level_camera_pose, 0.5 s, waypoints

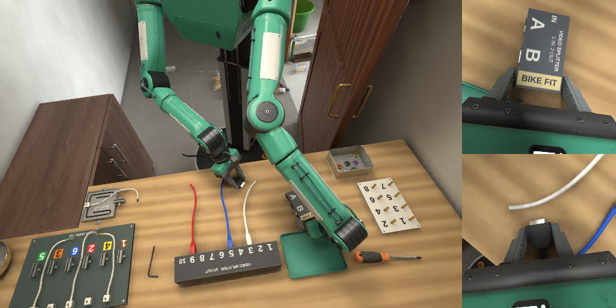R -23 812 457, 41 86 -30, -59 0 -81, 39. L 215 810 308, -21 82 54, 94 0 35, 73. Camera 830, -5 81 58, 100 6 0
R494703364541586470441500419039 L554703327479582554594500535073

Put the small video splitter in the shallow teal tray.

R494703364541586471442500418029 L554703327480582554594500535055
